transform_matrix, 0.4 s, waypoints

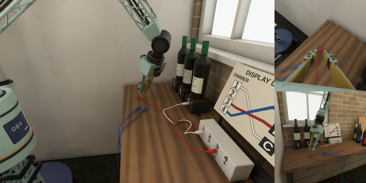R 796 203 77, -25 39 -89, 84 54 0, 28. Camera 724 -607 466, 4 90 -44, 100 -7 -6
matrix: -0.473 0.845 -0.250 0.796 0.751 0.535 0.386 0.203 0.460 -0.005 -0.888 0.077; gripper: 0.028

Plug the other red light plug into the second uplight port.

matrix: -0.506 0.820 -0.268 0.781 0.724 0.573 0.384 0.227 0.468 0.001 -0.884 0.029
